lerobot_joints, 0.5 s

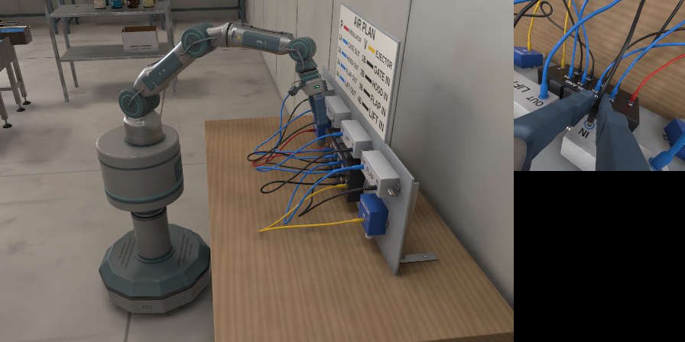R joints 25 43 52 -10 64 -32, 713 -367 1023, 26 -29 -92, -12 94 -33, 10. Torso joints 50. Base. Camera 487 -1783 1663, 1 87 -50, 100 -1 -1
{"j1.pos": 25.4, "j2.pos": 42.9, "j3.pos": 51.8, "j4.pos": -9.9, "j5.pos": 64.2, "j6.pos": -32.0, "grip.pos": 11, "t1.pos": 49.6, "forward.pos": 0.0, "left.pos": 0.0, "turn_left.pos": 0.0}

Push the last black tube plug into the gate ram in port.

{"j1.pos": 25.1, "j2.pos": 44.6, "j3.pos": 48.7, "j4.pos": -9.9, "j5.pos": 65.7, "j6.pos": -31.9, "grip.pos": 0, "t1.pos": 49.6, "forward.pos": 0.0, "left.pos": 0.0, "turn_left.pos": 0.0}
